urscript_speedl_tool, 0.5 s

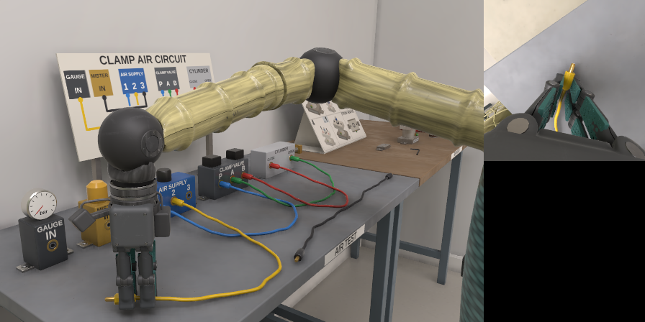R -153 344 568, -2 100 0, -10 0 99, 14. Camera 377, 0 25 97, 100 0 0

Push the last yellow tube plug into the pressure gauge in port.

speedl(in_tool([0.045, 0.053, -0.147, -0.02, 0.78, 0.26]), a=5)
rq_move(255)
